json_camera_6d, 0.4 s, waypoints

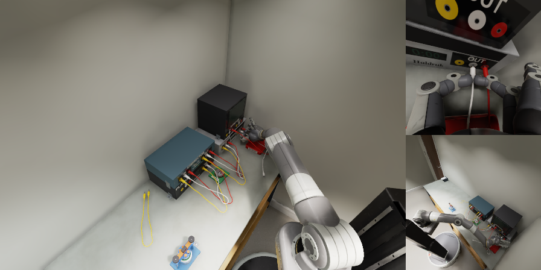R 299 -18 1481, -47 -8 88, 64 -72 28, 1, tips 0 -14 156, 30 113 166, 0 10 159, -30 113 166. Base. Camera 1017, -1 -75 -67
{"arm": {"position": [0.299, -0.018, 1.481], "rotation": [-0.606, -0.692, -0.392, 0.639, -0.717, 0.278], "gripper": 0.001, "thumb": [0.000, -0.014, 0.156], "index": [0.030, 0.113, 0.166], "middle": [0.000, 0.010, 0.159], "ring": [-0.030, 0.113, 0.166]}, "base": [0.000, 0.000, 0.000]}

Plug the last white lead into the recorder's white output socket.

{"arm": {"position": [0.291, -0.018, 1.484], "rotation": [-0.601, -0.691, -0.402, 0.635, -0.718, 0.284], "gripper": 0.000, "thumb": [0.000, -0.003, 0.151], "index": [0.030, 0.112, 0.167], "middle": [0.000, -0.010, 0.149], "ring": [-0.030, 0.108, 0.169]}, "base": [0.000, 0.000, 0.002]}
